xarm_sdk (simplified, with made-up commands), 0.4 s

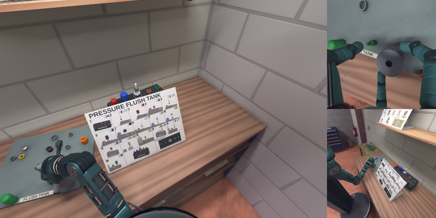R 343 433 77, 7 49 -87, -13 -86 -50, 76, tips 0 -46 152, 40 23 152, -40 23 152. Base. Camera 112 0 691, 71 0 -70, 0 -100 0
arm.set_servo_cartesian([342.9, 432.8, 77.4, -150.1, -0.1, -8.4])
arm.set_gripper_position(435)
arm.move_thumb(0.0, -46.0, 152.4)
arm.move_index(40.0, 23.1, 152.4)
arm.move_middle(-40.1, 23.1, 152.4)
base.move(0.0, 0.0, 0.0)

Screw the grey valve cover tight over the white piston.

arm.set_servo_cartesian([343.1, 432.2, 77.5, -149.9, -0.1, -8.5])
arm.set_gripper_position(376)
arm.move_thumb(0.0, -39.0, 152.4)
arm.move_index(33.5, 19.6, 152.4)
arm.move_middle(-33.6, 19.6, 152.3)
